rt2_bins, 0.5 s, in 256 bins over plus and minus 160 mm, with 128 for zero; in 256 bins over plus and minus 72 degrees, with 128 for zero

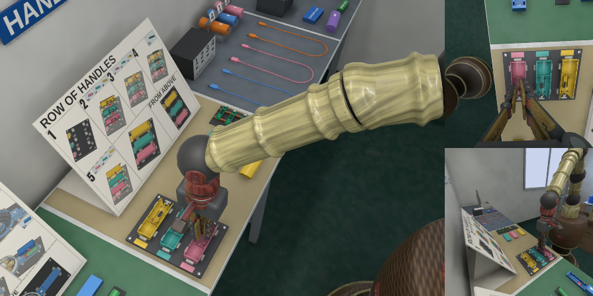R 646 15 48, 0 -1 -100, 97 -25 0, 8. Camera 536 403 864, 11 -61 -79, -98 -21 2

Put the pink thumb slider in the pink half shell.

0 128 127 123 129 128 128 232
